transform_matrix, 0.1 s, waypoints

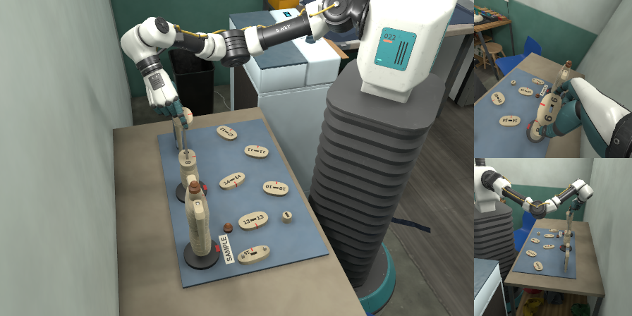R 435 -460 330, -24 25 -94, 70 72 1, 52, tips 15 1 125, 15 92 126, 6 45 63, -10 43 56, -22 42 51. Base. Camera 1115 114 979, -63 -37 -68, -50 86 0
matrix: -0.674 0.697 -0.244 0.435 0.653 0.717 0.246 -0.460 0.346 0.006 -0.938 0.330; gripper: 0.052; thumb: 0.015 0.001 0.125; index: 0.015 0.092 0.126; middle: 0.006 0.045 0.063; ring: -0.010 0.043 0.056; little: -0.022 0.042 0.051
base: 0.000 0.000 0.000

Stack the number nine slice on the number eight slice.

matrix: -0.674 0.697 -0.243 0.436 0.653 0.717 0.245 -0.462 0.345 0.006 -0.938 0.317; gripper: 0.037; thumb: 0.015 0.014 0.126; index: 0.016 0.080 0.127; ring: -0.010 0.041 0.057; little: -0.021 0.040 0.052
base: 0.000 -0.001 0.001
